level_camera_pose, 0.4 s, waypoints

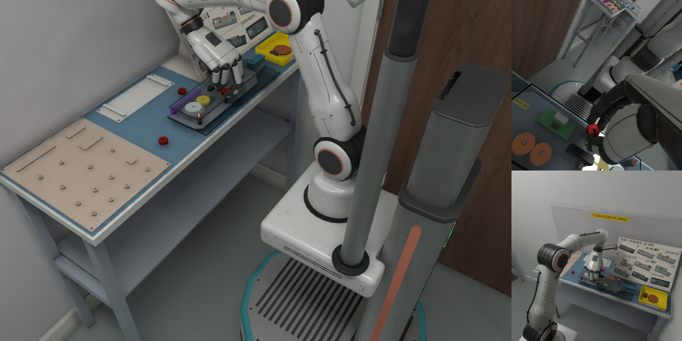R -94 804 1159, 0 100 0, 85 0 -53, 16, tips 20 49 175, 34 85 177, 9 86 177, -14 61 79, -31 60 72. Base. Camera 872, 0 70 71, 100 0 0
R476701540500600500585500447016t500500500i500500500m500500500r500500500l500500500 B500500500

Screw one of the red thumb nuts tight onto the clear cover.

R476701540500600500584500446021t500496500i500502500m500502500l501500500
